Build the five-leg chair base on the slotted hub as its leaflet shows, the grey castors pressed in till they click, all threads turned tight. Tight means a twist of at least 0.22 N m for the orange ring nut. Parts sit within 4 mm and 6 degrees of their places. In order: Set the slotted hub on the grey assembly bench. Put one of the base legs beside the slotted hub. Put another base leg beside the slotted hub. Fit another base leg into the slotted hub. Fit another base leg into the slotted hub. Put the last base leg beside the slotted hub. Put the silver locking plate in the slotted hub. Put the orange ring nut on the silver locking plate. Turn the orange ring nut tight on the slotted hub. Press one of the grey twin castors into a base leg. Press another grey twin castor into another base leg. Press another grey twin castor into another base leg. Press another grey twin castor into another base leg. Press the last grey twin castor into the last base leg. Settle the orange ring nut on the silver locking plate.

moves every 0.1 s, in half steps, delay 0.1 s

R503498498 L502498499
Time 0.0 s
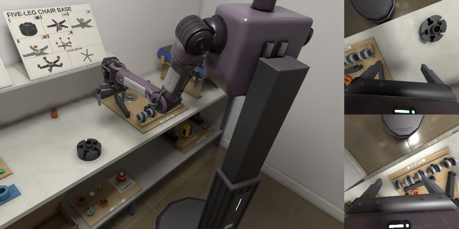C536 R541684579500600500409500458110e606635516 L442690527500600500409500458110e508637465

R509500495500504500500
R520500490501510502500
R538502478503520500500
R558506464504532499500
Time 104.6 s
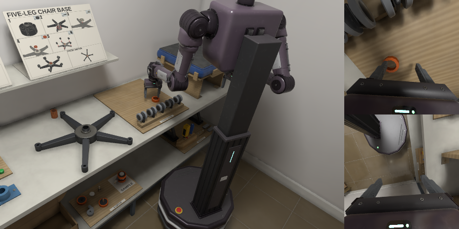C536 R617700611500600500434500575110e652636531 L493729616499600501405499470078e523650532

L528506524
L513502510
hold
hold
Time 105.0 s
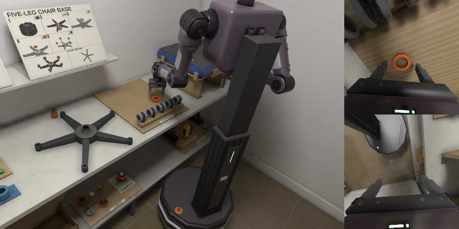C536 R617700611500600500434500575110e652636531 L498731621500600500405500470078e523649538

hold
hold
hold
L500500497
hold
L500500497
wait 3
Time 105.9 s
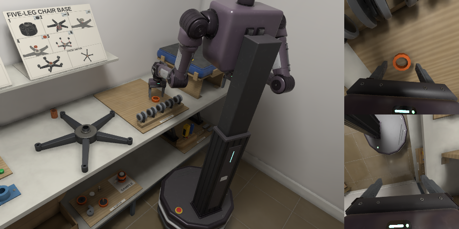C536 R617700611500600500434500575110e652636531 L498731621500600500405500470078e523649538

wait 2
L499514496
L499528496
L500530497
L502524499
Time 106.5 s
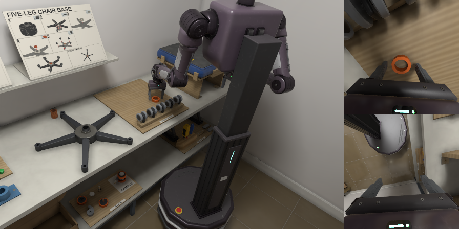C536 R617700611500600500434500575110e652636531 L498735621500600500405500470078e523649539

L502514499
hold
hold
L500498497500500500460
L500498497498500501460
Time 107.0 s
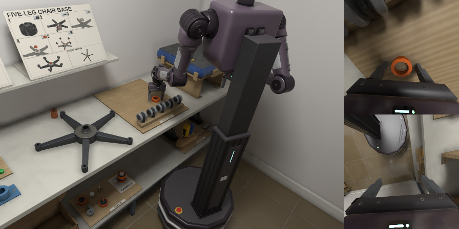C536 R617700611500600500434500575110e652636531 L498738621500600500405500470078e522649540

L500498497500500500460
hold
L502500499500500500460
L500498500500500500460
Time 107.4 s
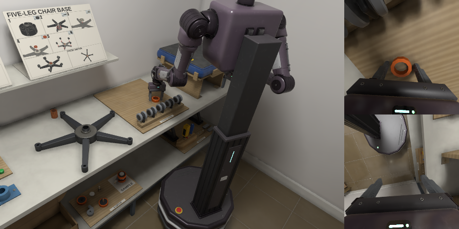C536 R617700611500600500434500575110e652636531 L498738620500600500405500470062e522649540

L499498498500500500490
L500498497500500500490
L502498499500500500490
hold
hold
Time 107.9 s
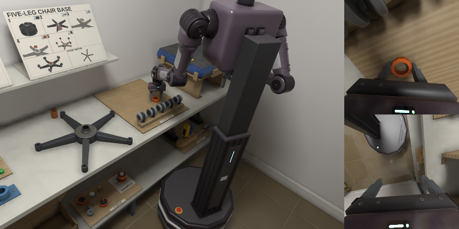C536 R617700611500600500434500575110e652636531 L498738621500600500405500470054e522649540

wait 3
L498486497500498500500
L493474490500492500500
L482474473500474500500
L469478456500454500500
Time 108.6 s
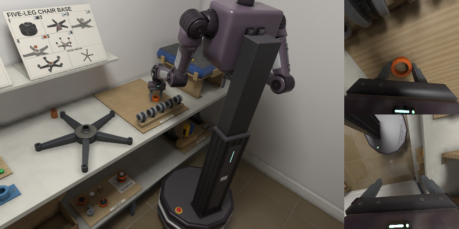C536 R617700611500600500434500575110e652636531 L498735620500600500405500468054e523649539

L458480439500434500500
L449480426498420501500
L444482420500414503500
L442484421500412503500
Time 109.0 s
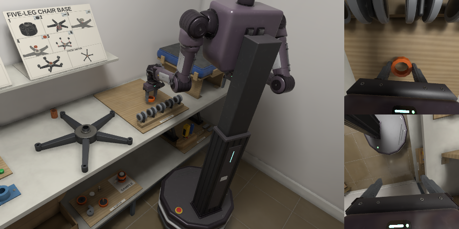C536 R617700611500600500434500575110e652636531 L489731607500600500431500428054e527651530

L442484421498412501500
L442484421498412501500
L444484420498412501500
L444486420498412501500
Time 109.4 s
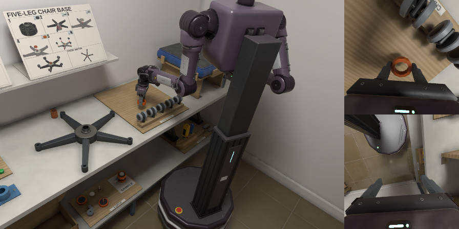C536 R617700611500600500434500575110e652636531 L475727590499600499492499400054e533651524

L444484420500414500500
L445484421500414500500
L444484420498412501500
L445486421498412501500
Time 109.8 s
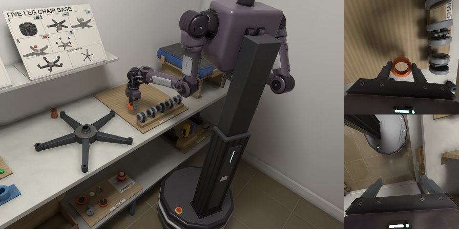C536 R617700611500600500434500575110e652636531 L463724572500600499557499418054e535651525

L444486422500412500500
L444484420500412500500
L444484420500414500500
L444486420500414500500
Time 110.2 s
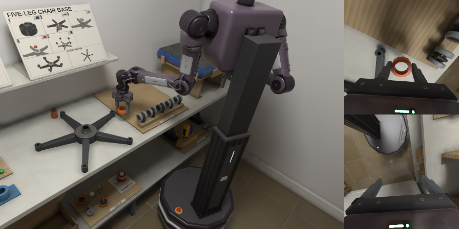C536 R617700611500600500434500575110e652636531 L450721554501600500596499473054e531651529

L445486421498412501500
L444486420498412501500
L443490418500414503500
L444494420500414503500
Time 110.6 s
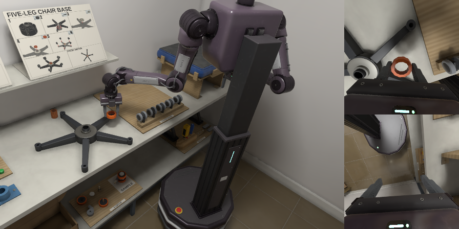C536 R617700611500600500434500575110e652636531 L437718537501600500592499540054e519650533

L444498422498416501500
L444500427498424501500
L453504438498436501500e434474500
L465504451498450501500
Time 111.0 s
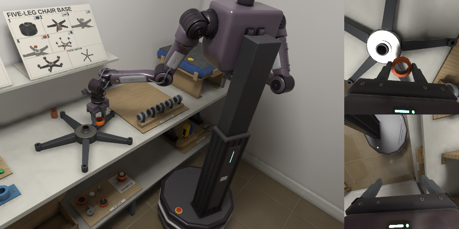C536 R617700611500600500434500575110e652636531 L424718519500600501549500587054e503645537

L477502467498466501500
L488500481500480500500
L497500492
L500498497
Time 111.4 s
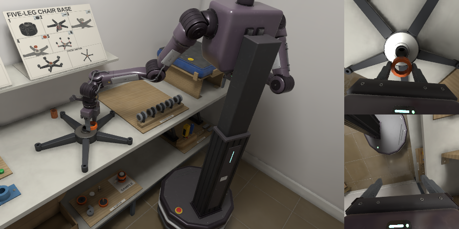C536 R617700611500600500434500575110e652636531 L418719512500600500523500597054e494641536

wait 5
L504498499
hold
hold
hold
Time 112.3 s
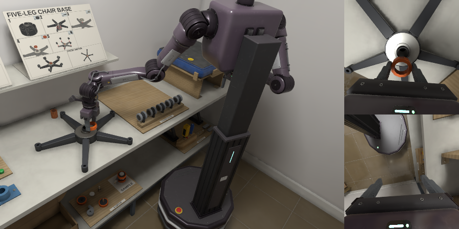C536 R617700611500600500434500575110e652636531 L418720511500600500522500597054e494641536

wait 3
L491498502
L478500504
L470502507
L469502509
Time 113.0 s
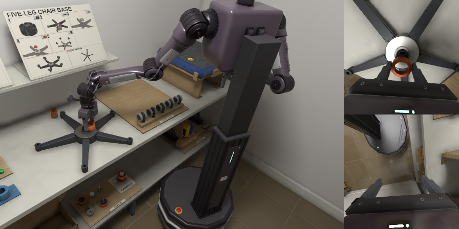C536 R617700611500600500434500575110e652636531 L415720512500600500522500597054e491639536

L478504507
L488508504
L496510501
L499508498
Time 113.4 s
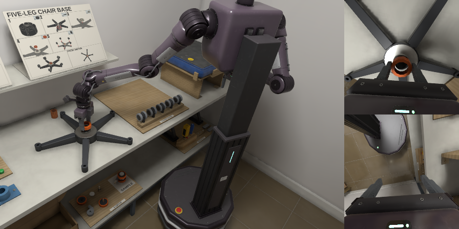C536 R617700611500600500434500575110e652636531 L410722514500600500522500597054e486636535

L502506499
hold
hold
hold
L503502500
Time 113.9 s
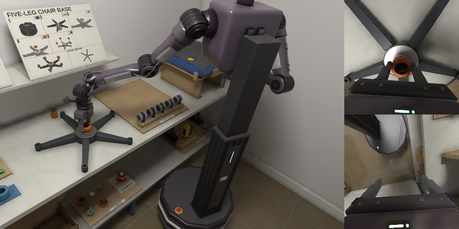C536 R617700611500600500434500575110e652636531 L410723514500600500522500597054e485635535

L504506499
hold
hold
hold
L502502499500516500500
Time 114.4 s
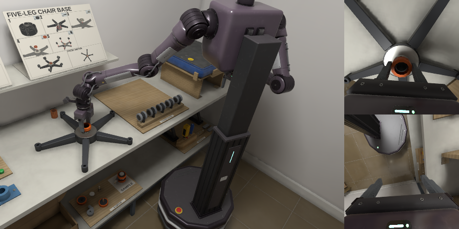C536 R617700611500600500434500575110e652636531 L410724514500600500522500597054e485635535

L503502500500536500500
L503502500501566502500
L504502499501592502500
L504502499500604500500
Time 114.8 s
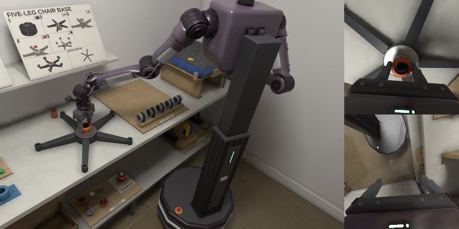C536 R617700611500600500434500575110e652636531 L410724514500600500548500588054e487637533

L504502499500608500500
L504502499500610500500
L503502498500610500500
L503502498500610500500
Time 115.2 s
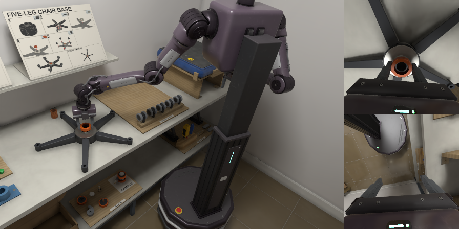C536 R617700611500600500434500575110e652636531 L410724514500600500597500526054e493641528

L503502498500610500500
L503502498500610500500
L503502498500610500500
L503502498500612500500
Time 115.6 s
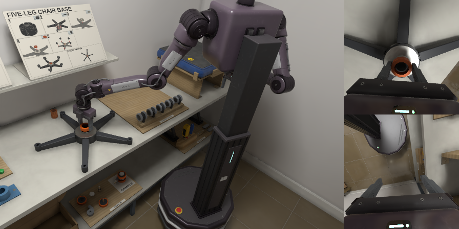C536 R617700611500600500434500575110e652636531 L411724514500600500584500446054e497644522

L502502496500610500500e498498464
L502502496500610500500
L502502496500610500500
L502502496500610500500
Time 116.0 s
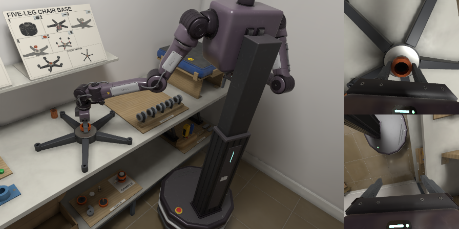C536 R617700611500600500434500575110e652636531 L411724514500600500517500401054e497643515

L503502498500610500500
L503502498500610500500
L502502499500610500500
L502502499498610501500
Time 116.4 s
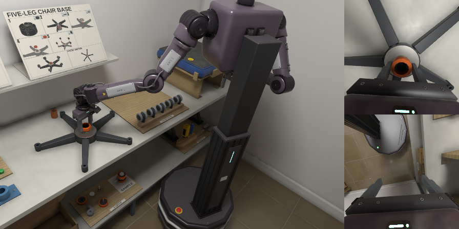C536 R617700611500600500434500575110e652636531 L411724513500600500439500421054e493640509

L502502499498610501500
L502502499500610500500
L502502499500610500500
L503502500498608501500
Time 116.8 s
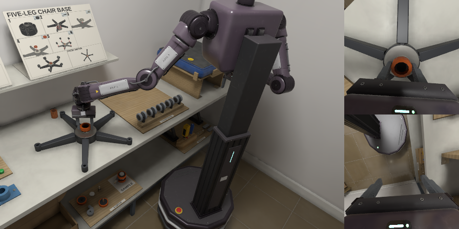C536 R617700611500600500434500575110e652636531 L410724513500600500400500493054e486634502

L504502499498608501500
L504502499500608500500
L504502499500608500500
L504502499498608501500e486484495
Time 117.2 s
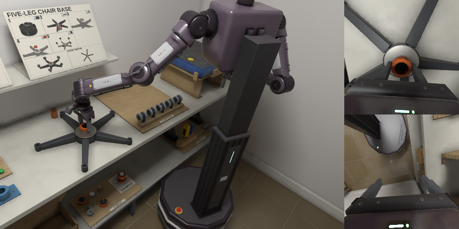C536 R617700611500600500434500575110e652636531 L410724513500600500428500569054e480628499

L504502499500608500500
L504504499500608500500
L504502499500606500500
L504502499500600500500
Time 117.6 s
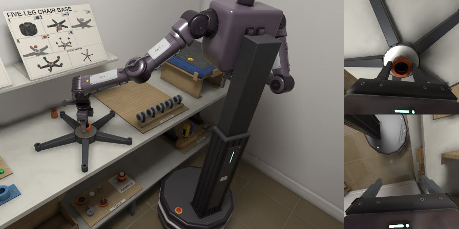C536 R617700611500600500434500575110e652636531 L410724514500600500502500600054e476623498

L506502498500586500500
L506502498500562500500
L506502498500538500500
L506502498500518500500
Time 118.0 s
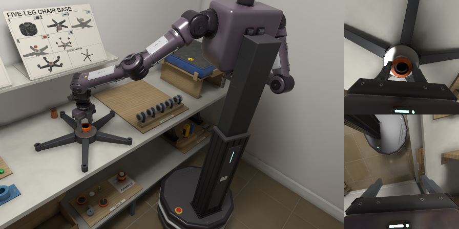C536 R617700611500600500434500575110e652636531 L410725514500600500562500579054e473619497

L506502498500506500500
hold
hold
L505500496e506508501
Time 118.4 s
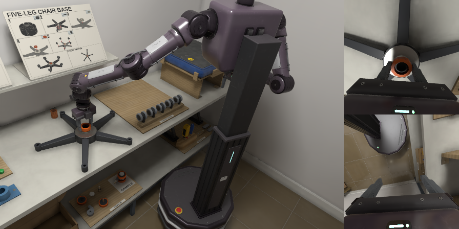C536 R617700611500600500434500575110e652636531 L410725514500600500568500573054e473619497

L505498496500498500514
hold
hold
L504496499
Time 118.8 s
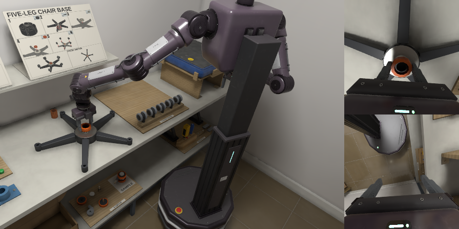C536 R617700611500600500434500575110e652636531 L410725514500600500568500573054e474620496

L503496500
hold
L501498502500498500500
L503498500500484500500
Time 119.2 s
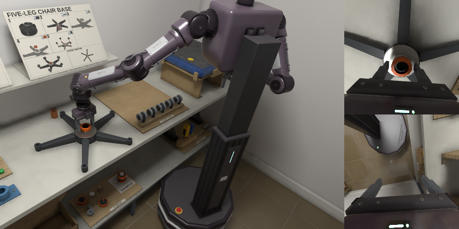C536 R617700611500600500434500575110e652636531 L410724513500600500568500573068e474620496

L502498499500464500500
L503496498501436502500
L503496498500412503500
L504498499500400500500
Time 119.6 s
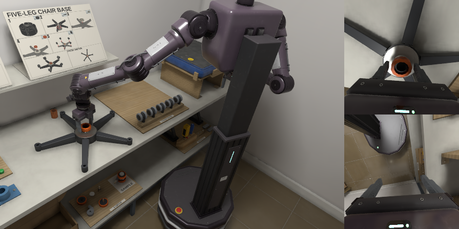C536 R617700611500600500434500575110e652636531 L410724514500600500545500589068e475621496

L503498500500396500500e514522512
L503498500500394500500
L503498500500394500500
L502498499500394500500
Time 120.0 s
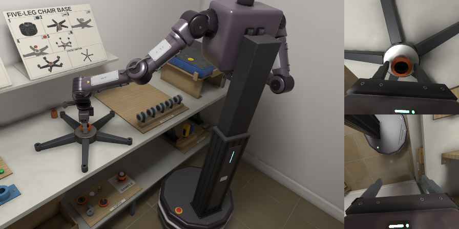C536 R617700611500600500434500575110e652636531 L410724514500600500468500595068e479625497

L502498499498394501500e521526511
L502498499498394501500
L504498499500394500500
L503498500501394502500
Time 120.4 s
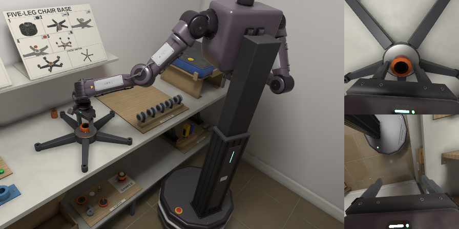C536 R617700611500600500434500575110e652636531 L410724513500600499409500541068e483631499

L502498499500394500500e527528522
L502498499500394500500
L503498500500394500500
L504498499498394501500
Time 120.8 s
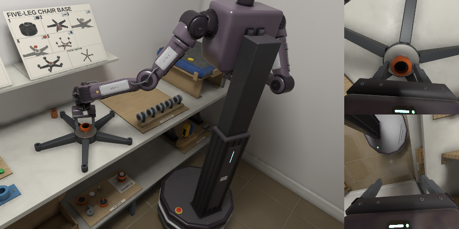C536 R617700611500600500434500575110e652636531 L410724514500600500408500461068e489637504

L503498500498396501500
L502498499500396500500
L502498499500394500500
L503498498498396501500
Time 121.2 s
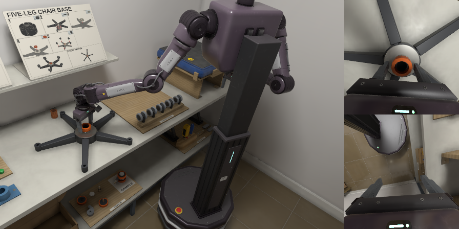C536 R617700611500600500434500575110e652636531 L410724514500600500466500406068e494641511

L503498500498396501500
L502498499500394500500
L502498499500394500500
L502498499498394501500
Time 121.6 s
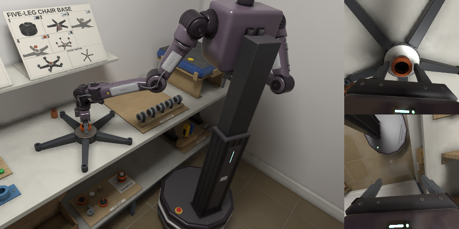C536 R617700611500600500434500575110e652636531 L410724513501600500545500411068e497644517

L502496499498396501500
L502498499500396500500
L502498499500396500500
L502498499498394501500
